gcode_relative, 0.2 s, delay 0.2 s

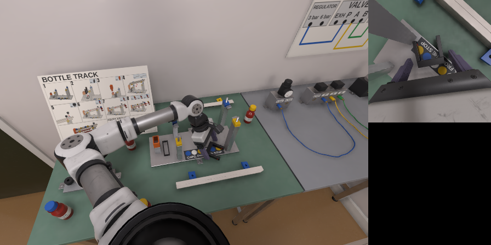R 597 -208 29, -26 -34 -90, -79 62 0, 91. Base. Camera 246 -16 626, 64 -14 -75, -21 -98 0

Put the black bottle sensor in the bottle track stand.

G91 G1 X0.1 Y0.7 Z-0.3 A0.0 B0.0 C0.0 S55.7
